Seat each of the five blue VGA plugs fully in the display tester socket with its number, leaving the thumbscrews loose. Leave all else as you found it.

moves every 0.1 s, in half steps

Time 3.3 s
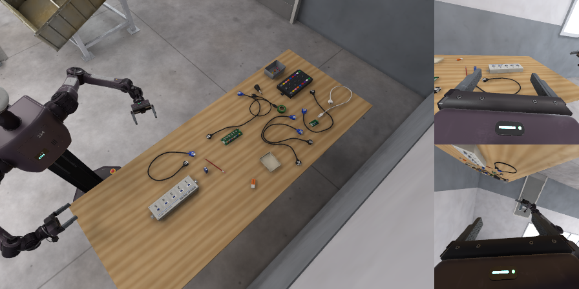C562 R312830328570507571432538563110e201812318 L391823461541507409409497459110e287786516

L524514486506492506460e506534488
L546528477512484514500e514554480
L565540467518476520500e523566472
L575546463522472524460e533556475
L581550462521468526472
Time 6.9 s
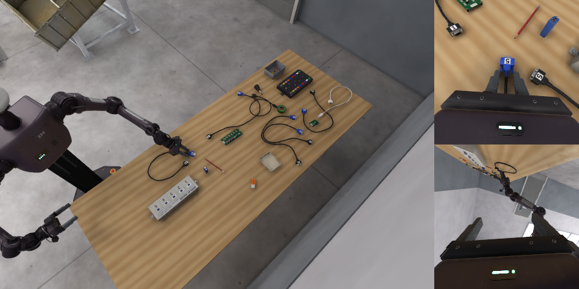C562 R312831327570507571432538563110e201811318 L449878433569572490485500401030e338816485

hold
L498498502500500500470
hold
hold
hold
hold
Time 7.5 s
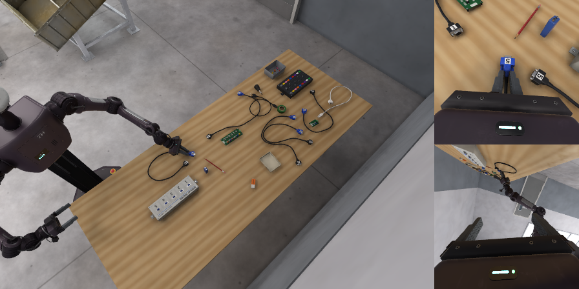C562 R312831327570507571432538563110e201811318 L449878433569572490485500401013e338816485

hold
hold
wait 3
R502500502494500494460 L498484500
R506502504488500488460 L496464500
R512504506480500478460 L492440496496498500500e494498506
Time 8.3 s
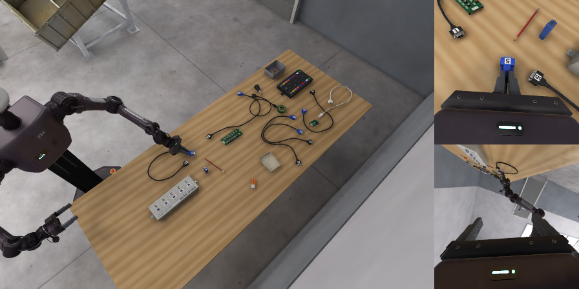C562 R313831328570507571434543561110e201812318 L449874433569572490485500401007e338815486

R518504508471500469500 L486420490492496502500e492502504
R522504510467500465500 L476410480488494504500e490508498
R522506510465500465460 L465414469484490506500
R522506510465500465472 L453428455480488506500
R522506510465498463500 L441442445478488506500
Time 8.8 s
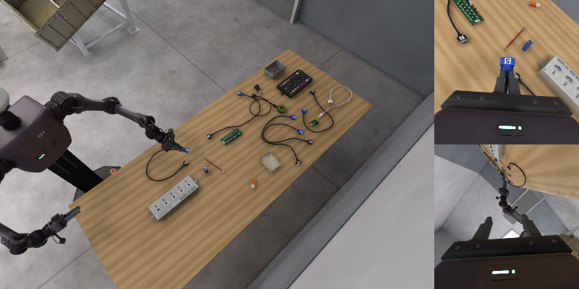C562 R319832330572506569451575544064e203812317 L443854427568572486492489401007e333818485

R522506508463500463500 L431460437478486508500e471538457
R522506508463500463500 L427474431478486508500e465540453
R522504510465500465500 L423484428478488508500
R522506510465500465500 L421490426478488508500
R522506510463500465500 L423492428478488508500
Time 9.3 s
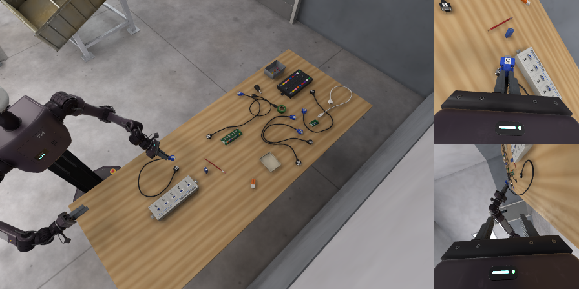C562 R326835333573505568485598509058e206813314 L422845407565573478507466406007e324827476

R522506510463500465500 L423492428478488508500
R522504512463500465500 L423492428480488510500
R522506510463502465500 L423492430480488510500
R522506510463502465500 L423492430480488510500
R522504510461500465500 L423492430480488510500
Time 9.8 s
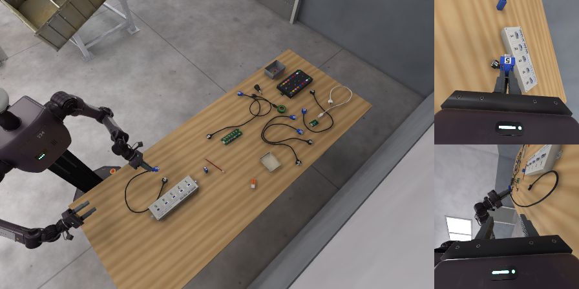C562 R333837336575504566519594473058e209814312 L400844387561574472521450416007e321828475

R522506510461500465500 L425490428480488508500
R522506510463500467500 L423492428480488510500
R522506512463502467500 L423492430480488512500
R522506512461502467500 L421492430480490512500
R522504510461500467500 L425492432482490510500
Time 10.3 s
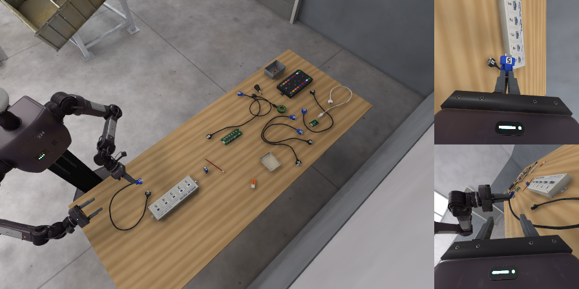C562 R340838339577504564546567442058e213815310 L380841367558573465536438430006e338822474

R522506510461500467500 L431492439484490510500
R522506510461502467500 L449494455488494508500
R522504512461502467500 L465498471492496506500
R522504514461502467500 L480498488
R522504512461502467500
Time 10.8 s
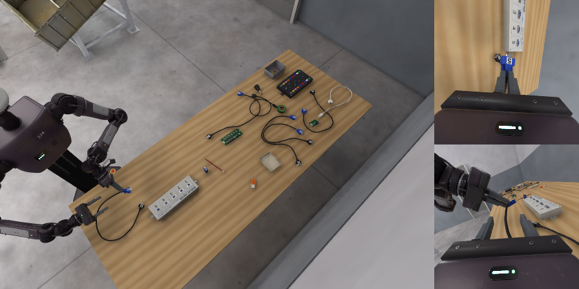C562 R346840341578503562559528425058e218816308 L368840356557573462544434439006e347819465

R522506512461502467500 L498500502498502500500
R524504512461502467500
R524504512459502469500
R522504512459502469500
R522504512461502469500
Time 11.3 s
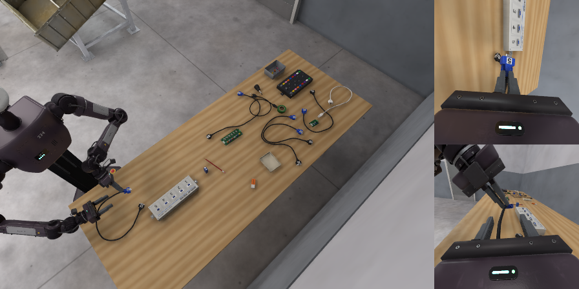C562 R353842344580502560558474423058e223818307 L368840356556573461544434439006e347819466

R524506514461502469500
R532506519461502471500
R540504525465502473500
R536502525474502479500
R526500519484500488500
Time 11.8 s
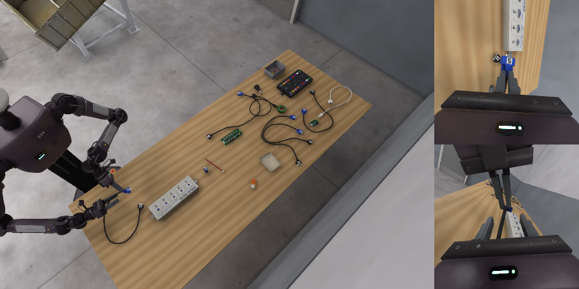C562 R362844349581501558547438436058e232821307 L368840356556573461544434439006e347819465

R512500510492500496500
hold
hold
hold
hold
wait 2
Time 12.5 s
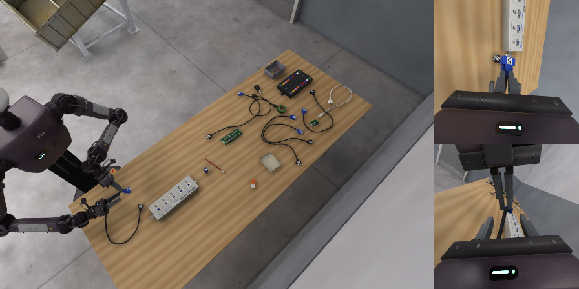C562 R364844350581502558544434440058e233821307 L368840356556573461544434439006e347819466

hold
R498498504
hold
R500498502
hold
R502498504504500498500 L498498502496500500500
R504500508512500498500 L498498502490500500500
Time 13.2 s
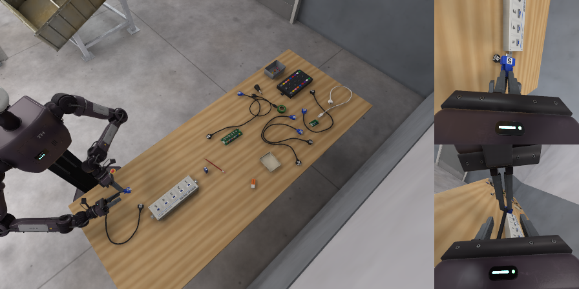C562 R364844350581500558544434439058e233821308 L368840356556573461544433440006e348819466

R510502512520502500500 L498498502480500500500
R514502514530502501500 L498498502470498501500
R520500518530502499500 L498496502470498501500e539448531
R524498518520500498500 L496498502478500502500
R524496520510500500500 L494498502486500500500
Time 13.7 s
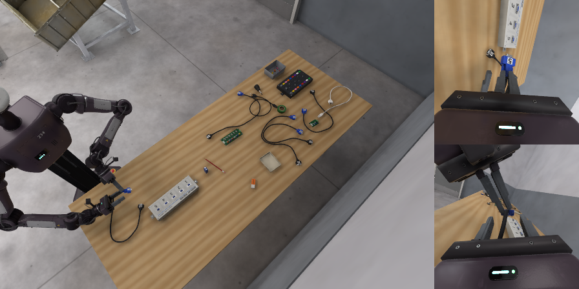C562 R368844354582488556543449426058e238827315 L368840357557563448545423455006e357807474

R526494521 L494500502494500500500
R524494518
R518494514
R512494510
hold
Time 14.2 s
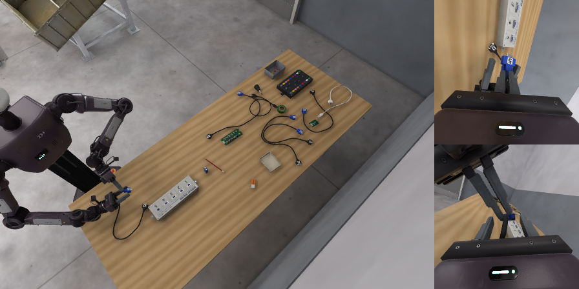C562 R375844358582487555543451424058e243828318 L368840357557561445545421459006e358805474

hold
R498498502500500498460
R500498502500500498460
R500498502500500500460
hold
